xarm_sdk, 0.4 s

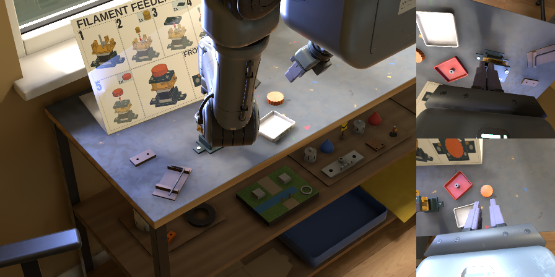R 389 -215 125, 54 5 -84, 9 -100 0, 22. L 407 -1 91, 0 -1 -100, -3 100 -1, 7. Base. Camera -629 799 1148, 61 -44 -66, -60 -80 -2
right.set_servo_cartesian([389.4, -215.4, 125.3, -180.0, -32.6, 4.9])
right.set_gripper_position(196)
left.set_servo_cartesian([406.8, -0.7, 91.2, -179.7, 0.0, -178.1])
left.set_gripper_position(64)
base.move(0.0, 0.0, 0.0)

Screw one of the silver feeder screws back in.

right.set_servo_cartesian([389.2, -215.5, 125.2, -180.0, -32.6, 4.9])
left.set_servo_cartesian([407.1, -0.1, 91.1, -179.8, 0.1, -231.3])
left.set_gripper_position(1)
base.move(-0.1, 0.2, 0.0)
